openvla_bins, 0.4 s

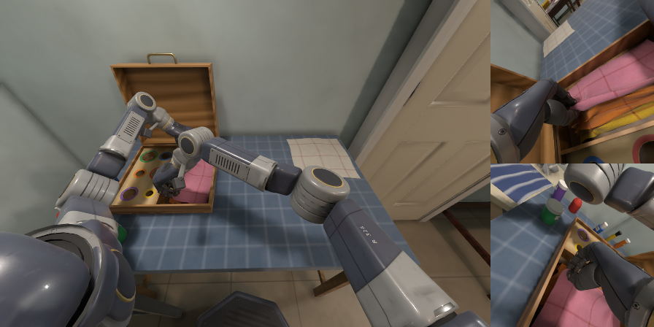R -233 99 570, 0 69 72, -100 -1 1, 0, tips 15 45 121, 20 59 124, 4 58 124, -13 56 122, -28 57 109. L -222 -42 711, 0 69 72, -99 8 -7, 0, tips 15 -39 125, 22 -52 126, 4 -49 125, -12 -47 122, -28 -49 109. Base. Head 14 46. Camera 533, 0 -69 -72

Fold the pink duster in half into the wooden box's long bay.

128 128 128 128 128 128 34 127 114 131 128 136 130 128 135 130 128 135 128 128 133 128 128 128 128 128 128 128 14 127 146 132 128 112 130 128 115 130 127 115 130 127 117 129 128 128 128 128 128
